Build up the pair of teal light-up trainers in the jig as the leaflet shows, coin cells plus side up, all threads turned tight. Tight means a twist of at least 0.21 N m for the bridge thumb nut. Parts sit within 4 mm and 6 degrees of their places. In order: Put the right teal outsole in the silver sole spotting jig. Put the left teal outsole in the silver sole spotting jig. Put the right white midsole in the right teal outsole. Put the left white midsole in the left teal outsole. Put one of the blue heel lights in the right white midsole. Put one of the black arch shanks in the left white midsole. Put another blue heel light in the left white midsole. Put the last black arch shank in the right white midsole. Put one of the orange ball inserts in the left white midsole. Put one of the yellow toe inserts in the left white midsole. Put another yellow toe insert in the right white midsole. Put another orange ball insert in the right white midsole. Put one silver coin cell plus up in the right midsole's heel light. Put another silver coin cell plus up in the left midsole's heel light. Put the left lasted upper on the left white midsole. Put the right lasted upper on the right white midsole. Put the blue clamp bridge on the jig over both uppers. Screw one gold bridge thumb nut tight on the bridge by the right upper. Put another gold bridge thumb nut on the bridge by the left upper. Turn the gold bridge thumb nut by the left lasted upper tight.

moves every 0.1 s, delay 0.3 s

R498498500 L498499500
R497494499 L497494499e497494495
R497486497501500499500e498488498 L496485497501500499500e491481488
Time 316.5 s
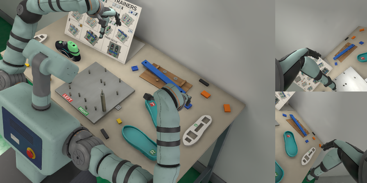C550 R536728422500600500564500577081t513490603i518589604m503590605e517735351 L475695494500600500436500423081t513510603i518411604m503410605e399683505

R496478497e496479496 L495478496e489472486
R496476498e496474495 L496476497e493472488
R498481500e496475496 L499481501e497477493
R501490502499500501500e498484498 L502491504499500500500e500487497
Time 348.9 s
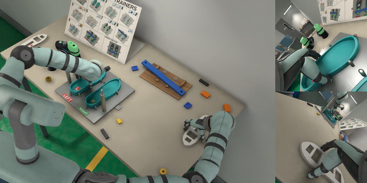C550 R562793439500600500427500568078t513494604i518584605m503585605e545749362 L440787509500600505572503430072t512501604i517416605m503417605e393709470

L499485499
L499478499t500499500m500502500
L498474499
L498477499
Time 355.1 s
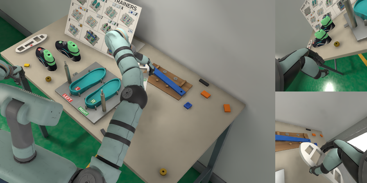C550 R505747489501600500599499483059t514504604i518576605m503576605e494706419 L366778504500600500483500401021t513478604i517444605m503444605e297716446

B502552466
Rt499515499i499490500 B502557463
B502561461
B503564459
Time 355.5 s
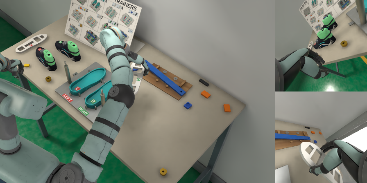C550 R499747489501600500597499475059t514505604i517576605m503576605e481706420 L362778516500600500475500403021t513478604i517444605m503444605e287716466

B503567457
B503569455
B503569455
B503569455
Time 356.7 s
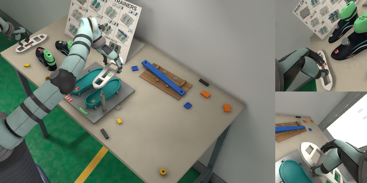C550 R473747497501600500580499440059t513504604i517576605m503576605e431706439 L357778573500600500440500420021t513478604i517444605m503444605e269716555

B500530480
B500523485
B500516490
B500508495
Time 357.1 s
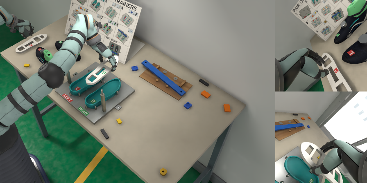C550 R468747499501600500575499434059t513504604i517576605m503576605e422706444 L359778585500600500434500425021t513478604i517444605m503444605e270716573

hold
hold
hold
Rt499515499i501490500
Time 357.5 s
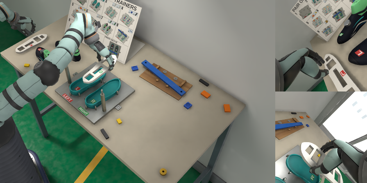C550 R467747500501600500573499432059t513504604i517576605m503576605e420706446 L359778589501600500432500427021t513478604i517444605m503444605e270716577

hold
hold
hold
hold
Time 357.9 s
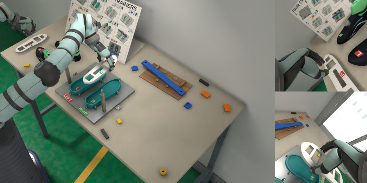C550 R467747500501600500573499432059t513504604i518576605m503576605e420706447 L360778589500600500432500427021t513478604i517444605m503444605e270716577

R500508496 L504502498500501500500
R501519494500501500500 L507506498
R502532494500501501500
R501542495 L501500499
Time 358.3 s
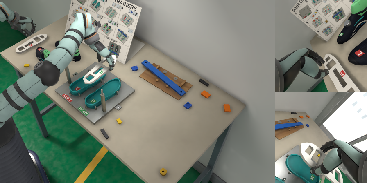C550 R467748500501600500573499432059t512504604i518575605m503576605e421707446 L360778589500600500432500427021t513478604i517444605m503444605e271716578

R500545496t502516500i499490500
R499542497
R499531498
R499519499
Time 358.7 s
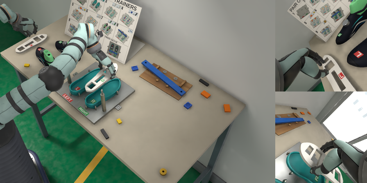C550 R468764498500600499572500431059t512504604i518575605m503576605e425714444 L362780589500600500431500428021t513478604i517444605m503444605e273716578

R499509498
hold
hold
L500498498
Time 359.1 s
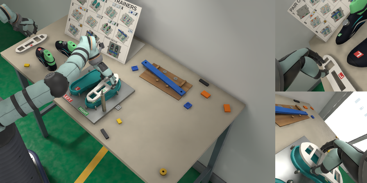C550 R468777498500600499572500431059t513504605i518575605m503576605e426720444 L362780589500600500431500428021t513478604i517444605m503444605e273716578

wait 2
L500498499
R500499498
L500497499
hold
R499498498 L500498499
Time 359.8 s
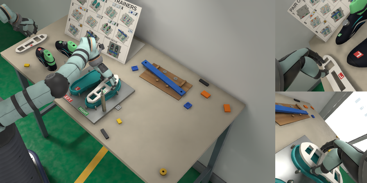C550 R468777498500600500572500431059t513504605i518575605m503576605e426720444 L362780589500600500431500428021t513478604i517444605m503444605e273716578

hold
R499499498500501501500 L499503499
R499502499499503502500 L499511498501501500500
R499505499498503502500 L500517498
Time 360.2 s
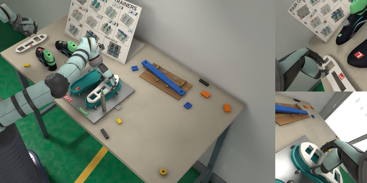C550 R468777498500600500572500431059t513504605i518575605m503576605e426720444 L362780589500600500431500428021t513478604i517444605m503444605e273716578

R499507499499502501500 L500520499
R499509499 L499519499
R500510498 L499515498500500500500
R499508498500500500500 L499509498
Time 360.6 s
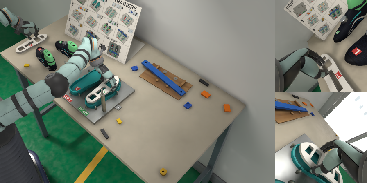C550 R468780498497600498570500428059t513504605i518575605m503576605e425722446 L362788589500600500430500428021t513478604i517444605m503444605e276716580

R499506498
R499504498
hold
hold
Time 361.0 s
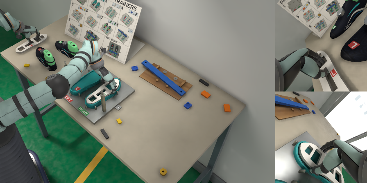C550 R468784498497600498570500428059t513504605i517575605m503576605e426724447 L362793589500600500430500428021t513478604i517444605m503444605e278716581

Rt500512499i500493500m500496500 Lt500498500i500502500m500503500
Rt500504500i500498500m500499500 L500498499t500496500i500504500m500505500
Rt500499500i500501500m500501500 Lt500496500i500504500
Rt500499500i500501500 L500498499t500496500i500505500m500505500
Rt500498500i500502500m500502500 Lt500497500i500505500m500505500
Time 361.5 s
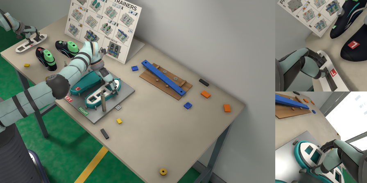C550 R468785498497600498570500428060t513504604i518576605m503576605e426725447 L362793589500600500430500428018t513476604i517446605m503446605e278716581

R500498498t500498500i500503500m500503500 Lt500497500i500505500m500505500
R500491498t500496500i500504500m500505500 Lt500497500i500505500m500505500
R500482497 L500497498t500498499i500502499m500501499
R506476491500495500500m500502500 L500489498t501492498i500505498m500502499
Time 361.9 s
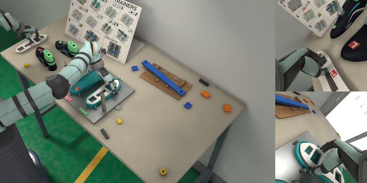C550 R468785498497600498570500428064t513501604i518578605m503578605e426725447 L362793589500600500430500428009t513473604i517451606m503451606e278716581

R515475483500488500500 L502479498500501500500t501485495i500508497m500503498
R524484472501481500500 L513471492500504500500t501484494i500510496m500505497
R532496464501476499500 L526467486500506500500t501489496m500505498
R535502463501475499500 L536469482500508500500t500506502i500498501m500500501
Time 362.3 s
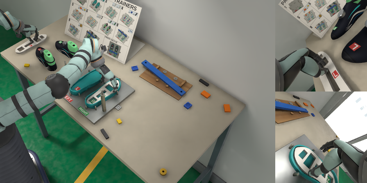C550 R471776494498600497576500435071t513498604i518581605m503581605e428720441 L362788589500600500430500429000t513467603i517456604m503454605e276716580

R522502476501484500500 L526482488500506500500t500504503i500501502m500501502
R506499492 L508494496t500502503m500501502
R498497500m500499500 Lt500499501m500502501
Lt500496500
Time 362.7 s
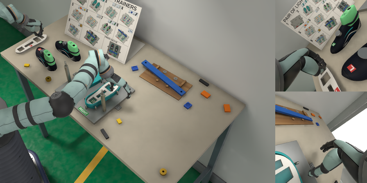C550 R484776481499600498593500462071t513498604i518581605m503581605e434722421 L375777583500600500423500436000t513467603i518456605m503456605e285713582

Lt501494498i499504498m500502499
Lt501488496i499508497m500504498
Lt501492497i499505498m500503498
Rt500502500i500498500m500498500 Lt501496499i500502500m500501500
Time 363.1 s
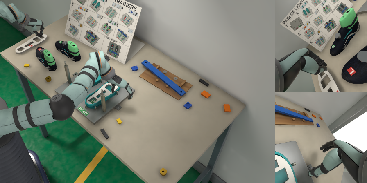C550 R484775481499600498593500462071t513498604i518581605m503581605e434722421 L374777583500600500423500436000t512466605i518458605m503458605e285713582

Rt500507500i500493500m500493500 L494499501500499500500t501499499i500499500m500498500
Rt500512500i500487500m500488500 L487501503500497500500t501505500i501492501m500492501
Rt499502500i500498500m500499500 L480503506500495500500t501511500i501487501m500490500
Rt500510500i500494500m500497500 L475504508500493500500t501511500i500487500m500488500
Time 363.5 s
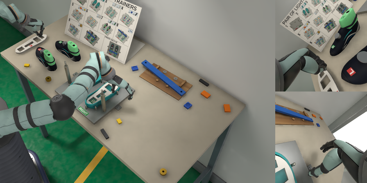C550 R484776481499600498593500462066t513500604i518579605m503578605e434722421 L374777583500600500424500435000t512465604i518458605m503459605e284713582

Rt500502500m500497500 L477503507500494500500m500491500
Rt500504500 L483502505501496501500t500504500i499496499
Rt500502500i500497500m500495500 L490501503501497501500
Rt500510499i500494500m500498500
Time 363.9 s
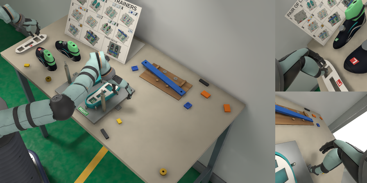C550 R484776481499600498593500462050t513509605i518570605m503572605e434722421 L364779587501600500430500429017t513476604i518446606m503447605e275715579

Rt500499500i500499500 L499498499500500500500
Rt500499500m500499500
hold
Rt500499500 L499504499
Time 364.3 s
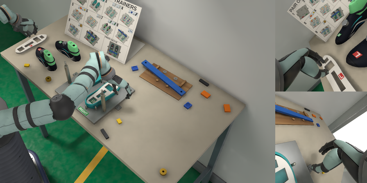C550 R484776481499600498593500462040t513514604i518565605m503568605e434722421 L362780588500600500431500427021t513477604i518444605m503444605e273716578

L499512499
L500518499
L500521499
L499519499
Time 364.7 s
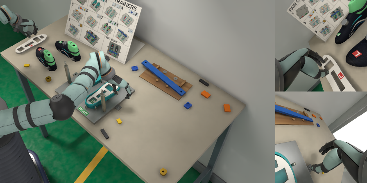C550 R484776481499600498593500462044t513511605i518567605m503568605e434722421 L362783588500600500431500427021t513477604i518444605m503444605e274716579

L499514499
L499507499
hold
hold
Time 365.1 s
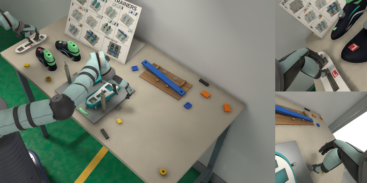C550 R484776481499600498593500462044t513511605i518567605m503567605e434722421 L362792588500600500431500427021t513477604i518444605m503444605e277717580

R506499492500495500500 Lt500499500m500501500
R514500484501489500500 Lt500495500i500504500m500505500
R523501476501483500500 L500498498
R530502469501478499500 Lm500505500
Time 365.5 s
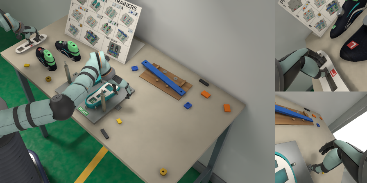C550 R485776480499600498594500465044t513511605i518567605m503567605e434722419 L361793588500600500431500427020t513477604i518444605m503444605e278717581

R532502467502477499500 Lt500496500i500504500m500505500
R531501468502478500500 Li500504500m500505500
R523500475501483500500 Lt500496500i500504500m500505500
R515500484501489499500 L499497500t500501500i500504500m500500499
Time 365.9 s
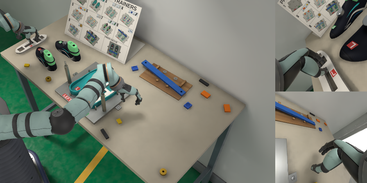C550 R497777468500600499600500495044t513511605i518567605m503567605e435726405 L362792588500600500431500427011t513472604i518449605m503450605e278717581

R507499493501494499500 L499489500t500496499i500501500m501502499
R501499497 L502480498500501500500t501490497i499505498m501504498
L513471493500504500500t501483494i499508497m501506498
L526467488500506500500t501483493i499509496
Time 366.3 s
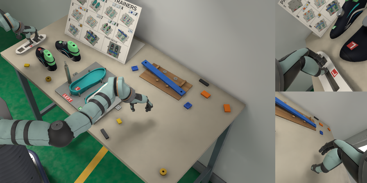C550 R505778461500600500599500514044t513511605i518567605m503567605e435729399 L362791588500600500431500427009t513473605i518452606m503452605e277716580

L537469483500509500500t501483494i500509496m500506497
L544472480500511500500t501490496m500505498e540488507
L546473479500512500500
L544474479500512499500t500507503i500497502m500499502
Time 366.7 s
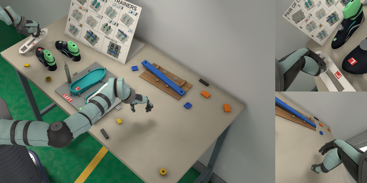C550 R505778461500600500599500514044t513511605i518567605m503567605e435729398 L372778583500600500425500434000t513462601i517455604m504456604e283714582

L527483486500507499500t500504503i500500502m500501502
Lt500502502
Lt500498501i500505500
L498498500500500500500
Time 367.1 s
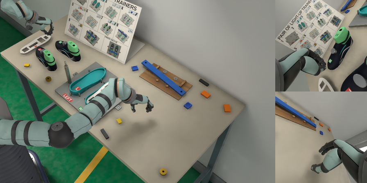C550 R505778461500600500599500514044t513511605i518567605m503567605e435729398 L390769575499600500416500446000t513466603i518454605m504456605e299709583

L501492499500499500500t500504502i500497501m499494501
L504483499500496500500t500521503i501481503m499480503
L513483499500488500500t500536501i501468502m500465501
L525490498500478500500t500535498i499467499m500465498
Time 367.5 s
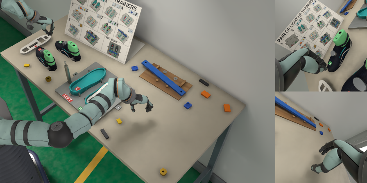C550 R505778461500600500599500514044t513511605i518567605m503567605e435729398 L390767575500600500416500446000t513466605i518456606m504457606e299709583

L533496497500472500500
L536500497501469500500i499487497m500488498
L537501497501467499500
L537501497501467499500m500498500e563490469
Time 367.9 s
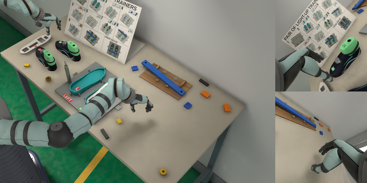C550 R505778461500600500599500514044t513511605i518567605m503567605e435729398 L400763575499600499435499424067t513501606i518424608m503420606e315704580

L536501497501468500500t500501500e562497465
L536501498501468500500e560506462
L534506498501470499500
L530512498501473499500
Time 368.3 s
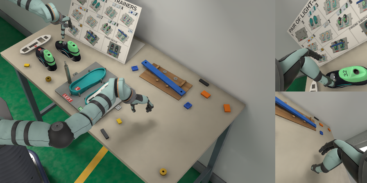C550 R505778461500600500599500514044t513511605i518567605m503567605e435729398 L417764574499600499480499402076t513506604i518420607m503415606e341700568

L519516499501482499500
L507517499501492499500
L500512500
hold
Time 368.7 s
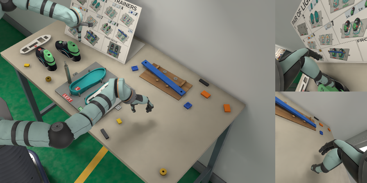C550 R505778460500600500599500514044t513511605i518567605m503567605e435729398 L430769573499600499519499402076t513506604i518419607m503415606e361708553

hold
hold
L499499500
hold
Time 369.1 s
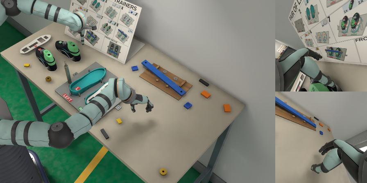C550 R505778461500600500599500514044t513511605i518567605m503567605e435729398 L431772573500600500521500402076t512506604i518419607m503415606e362710552

L498496500
L498486501
L497475506
L494466517500499500500
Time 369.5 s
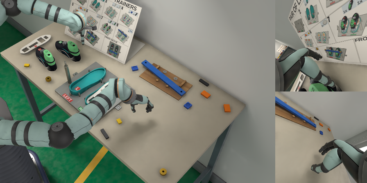C550 R505778461500600500599500514044t513511605i518567605m503567605e435729398 L431772573500600500521500402076t513506604i518419607m503415606e362710552

L492464529
L490474539
L489485542
L491493532
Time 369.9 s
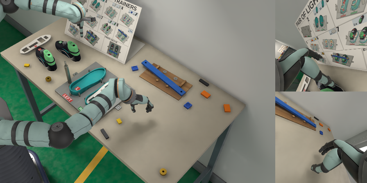C550 R505778460500600500599500514044t513511605i518567605m503567605e435729398 L430759580500600500521500402076t512506604i518419607m503415606e359706554

L494496520
L497498509
hold
hold
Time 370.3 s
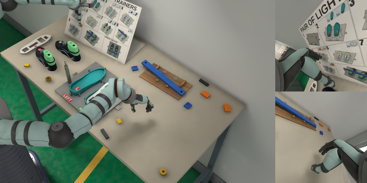C550 R505778461500600500599500514044t513511605i518567605m503567605e435729398 L427755595500600499521499402076t513506604i518419607m503415606e357708558

hold
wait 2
L496499500
hold
hold
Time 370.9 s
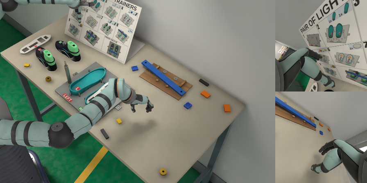C550 R505778461500600500599500514044t513511605i518567605m503567605e435729398 L427755595500600500521500402076t512506604i518419607m503415606e357708558

hold
B500499502
B500493509
B500483521
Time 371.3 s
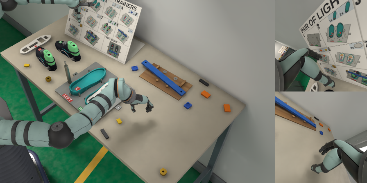C550 R505778461500600500599500514044t513511605i518567605m503567605e435729398 L426755595500600500521500402076t512506604i518419607m503415606e356708558

B500473534
B501465545
B502457555
B502450564
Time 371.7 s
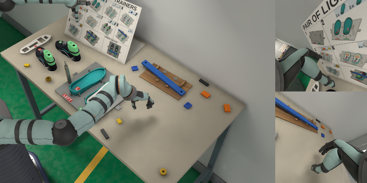C550 R507777468500600500598500520044t513511605i518567605m503567605e441729400 L420756597500600499528499404076t512506604i518419607m503415606e353708555

B503446569
B503444572
B503443573
B503445571
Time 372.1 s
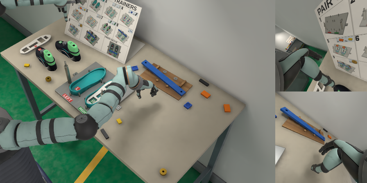C550 R512778486500600500592500538044t513511605i518567605m503567605e460729408 L402755597500600500545500411076t513506604i518419607m503415606e344708544

B503448567
B502453560
B501460550
B501468540
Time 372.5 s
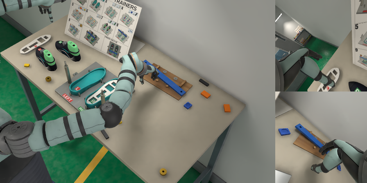C550 R514778509500600500582500558044t513511605i518567605m503567605e479729422 L382755593500600500564500423076t512506604i518419607m503415606e337708529

B501478528
B500489515
hold
hold
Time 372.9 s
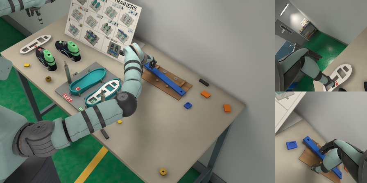C550 R512778523500600500574500567044t513511605i518567605m503567605e489729432 L371755589500600500573500432076t512506604i518419607m503415606e334708519

hold
hold
hold
hold
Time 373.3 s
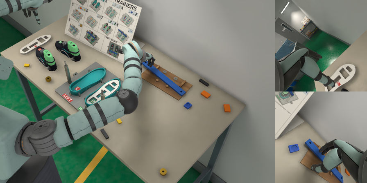C550 R511777524500600500573500568044t513511605i518567605m503567605e490729432 L369755589500600500573500432076t513506604i518419607m503415606e333708519

hold
hold
L498507499
L499516499
